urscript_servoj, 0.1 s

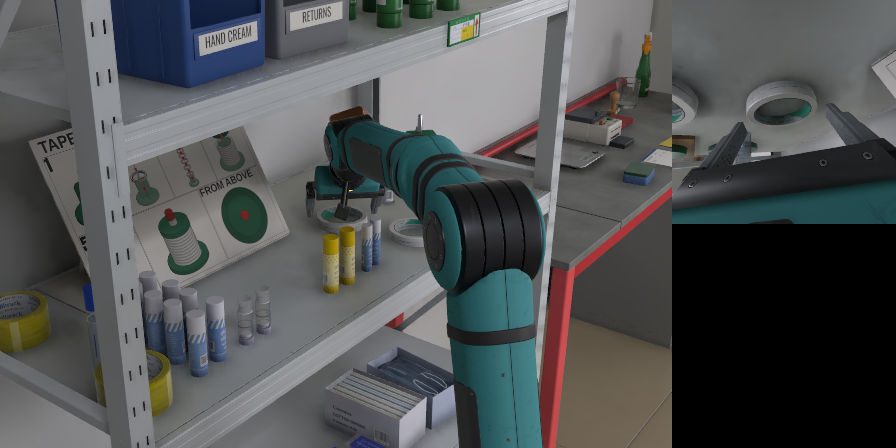R joints 51 14 88 -7 40 11, 599 -691 34, 32 -52 -79, 85 53 0, 110. Base. Camera -65 787 715, 38 -83 -40, -91 -41 0
servoj([0.8895, 0.2477, 1.5294, -0.1184, 0.7055, 0.1935])
rq_move(0)
set_base([0.000, 0.000, 0.0000])

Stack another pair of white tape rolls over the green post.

servoj([0.8907, 0.2668, 1.5329, -0.1208, 0.6811, 0.1963])
set_base([0.000, 0.000, 0.0001])
